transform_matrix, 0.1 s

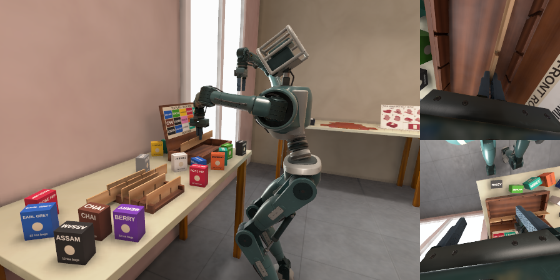R 299 -187 400, 0 0 -100, 0 100 0, 110. L 512 -45 102, 0 -4 -100, 100 -8 0, 4. Base. Camera -45 1246 405, 34 -91 -22, -93 -36 2
right matrix: -1.000 0.000 0.000 0.299 0.000 1.000 0.001 -0.187 0.000 0.001 -1.000 0.400; gripper: 0.110
left matrix: 0.076 0.997 0.002 0.512 0.996 -0.076 -0.037 -0.045 -0.037 0.005 -0.999 0.102; gripper: 0.004
base: 0.000 0.000 0.000

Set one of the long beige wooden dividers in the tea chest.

right matrix: -1.000 -0.001 0.001 0.298 -0.001 1.000 0.001 -0.187 -0.001 0.001 -1.000 0.400
left matrix: 0.076 0.997 0.003 0.512 0.996 -0.076 -0.036 -0.042 -0.036 0.005 -0.999 0.096; gripper: 0.000
